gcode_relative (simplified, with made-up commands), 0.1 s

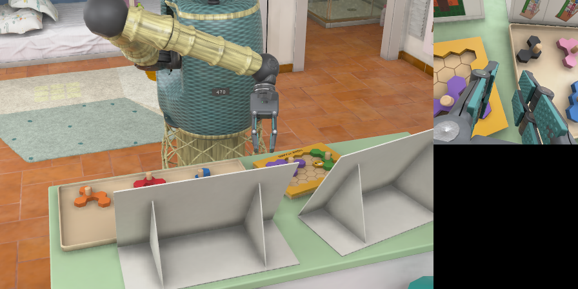R 593 69 102, 66 -12 -74, -19 -98 -1, 32. Camera 1956 -236 853, -87 11 -47, 13 99 -2

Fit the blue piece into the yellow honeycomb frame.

G91 G1 X0.3 Y-16.7 Z0.2 A-0.1 B0.1 C-4.3 S31.6
